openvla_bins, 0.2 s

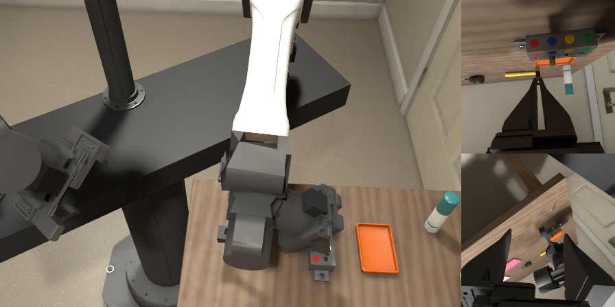R -200 42 631, 56 39 73, 49 -87 9, 75. L 142 146 704, 80 41 44, 7 -79 61, 5. Camera 708, 0 -62 -79

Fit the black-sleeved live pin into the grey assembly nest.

128 128 128 128 128 128 255 128 128 128 127 128 128 1
